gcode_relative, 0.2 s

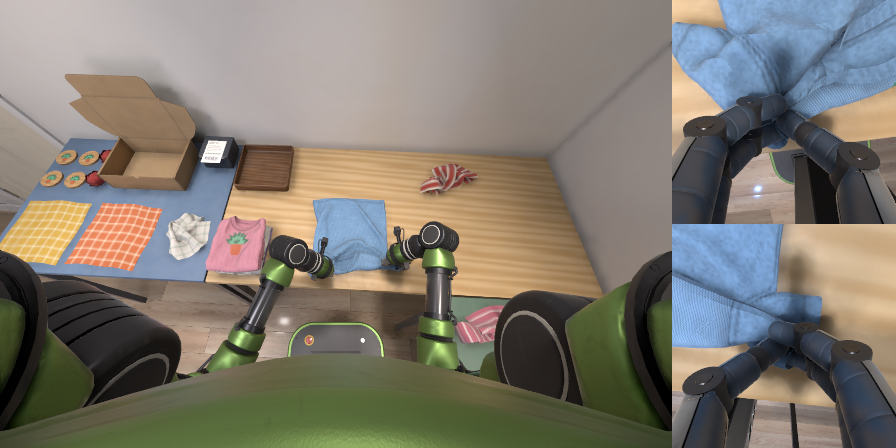R 364 -193 40, 10 -1 -99, 19 -98 3, 0, tips 0 -5 145, 12 -3 144, -12 6 147. L 336 51 42, 18 1 -98, -31 -95 -6, 0, tips 0 3 145, 12 -7 147, -12 -6 147. Base. Head 0 63. Camera 95 0 852, 45 0 -89, 0 -100 0

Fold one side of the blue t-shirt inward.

T1 G91 G1 X-1.0 Y-0.2 Z-1.1 A-0.4 B3.2 C-4.4 S0.0
T2 G91 G1 X-1.3 Y0.1 Z-0.8 A0.0 B4.0 C5.7 S0.0
